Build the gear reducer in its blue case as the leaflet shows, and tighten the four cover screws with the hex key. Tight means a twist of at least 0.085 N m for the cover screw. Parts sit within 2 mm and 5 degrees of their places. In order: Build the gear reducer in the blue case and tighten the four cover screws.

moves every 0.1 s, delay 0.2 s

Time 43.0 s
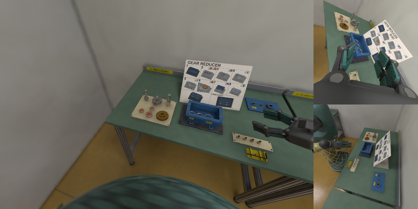C546 R604603330455546577572467561064e674588171

hold
R500499498
hold
hold
hold
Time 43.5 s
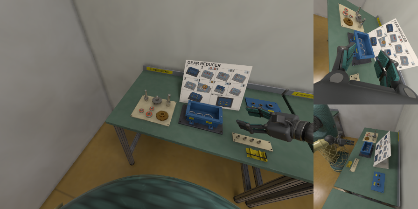C546 R595606334458554573566463565064e680580189

hold
hold
hold
hold
R489503509496498494500
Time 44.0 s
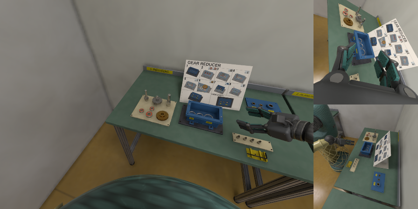C546 R595606334458554573566463565064e680580188

R478508519492496489500
R472511526489495486500
R471511526488494485500
R470509524488494486500e501470581
R470510524488494486500e494472584
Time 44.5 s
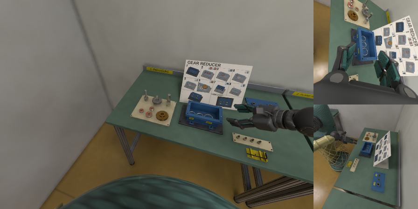C546 R586610342463568563556462574064e684571208

R470512524488493486500
R469512523488492487500
R467511522487492487500
R466511521487492487500
R462513523488492489500
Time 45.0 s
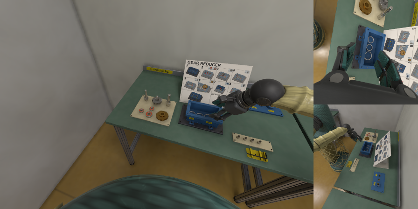C546 R570616355476588541536469588064e680555252

R457516524490493491500e460484573
R454516522493494493500e458490567
R453516520495494495500e459495559
R453516518496495496500e457497554
R453517517496495497500e457500549
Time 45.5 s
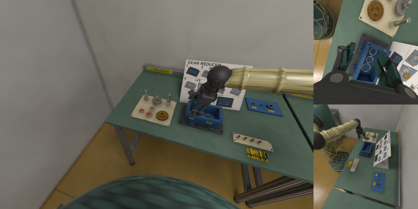C546 R548624367488597521519481596064e660544292

R452516516496495497500e456502546
R451516514496495497500e453504544
R450517514496495497500e451506542
R451516515497495497500e451508538
R452516514496495497500e451510535
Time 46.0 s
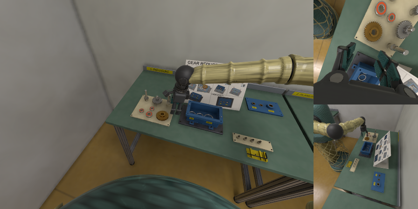C546 R522634375493599512509489599064e636544319

R452516514496495497500e449510532
R452517514496495497500e449513529
R452517514496495497500
R460514512497496498500
R471510508498497499500
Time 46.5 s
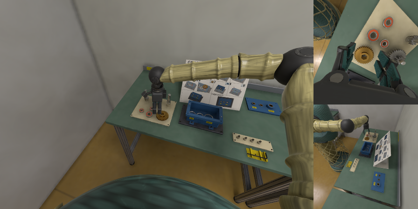C546 R496643383499600503499497600064e608549338

R486504504
R496501501
hold
hold
hold
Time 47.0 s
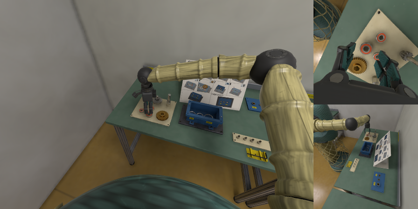C546 R486646386500600500495500600064e593553344

R500507500
R500515500
R500522501
R500524501
R500523500
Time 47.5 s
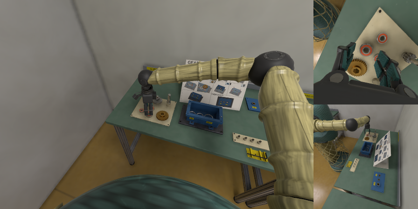C546 R486651386500600500495500600064e593555345

R500519500
R500511500
hold
hold
R500502500499500500471
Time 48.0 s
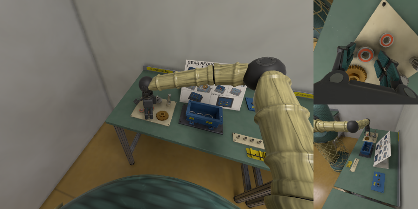C546 R486660386500600500495500600064e592560346

hold
hold
hold
hold
hold
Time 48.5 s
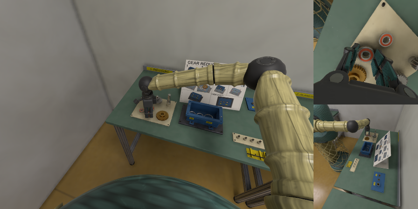C546 R486659387500600501495499600045e592560346

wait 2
R500489499
R501474499
R508459499500501500500
R518457497500502500500
R534467496500503500500
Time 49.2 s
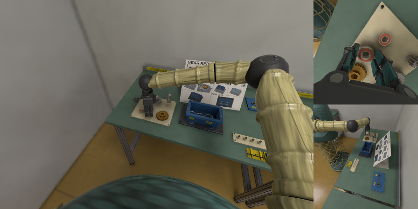C546 R486654386500600500495500600045e593557345

R547482496499505500500e543491481
R553491495499506500500
R553494495499506500500
R552494495500506500500
R552494495500506500500
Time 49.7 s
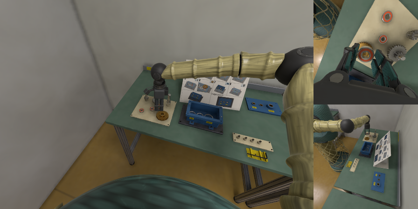C546 R505640384500600500502500600045e611548336

R553494495500506500500
R553495495499505499500e539500472
R552494495499505499500
R552494495500506499500
R552494494500506500500
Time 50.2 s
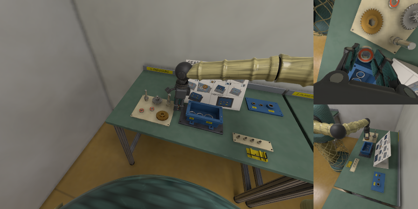C546 R533637382499600500513500599045e633547322

R553494494500506500500
R553494495499506499500
R552495495499505499500e529504467
R550498495500505500500
R547503495500506500500
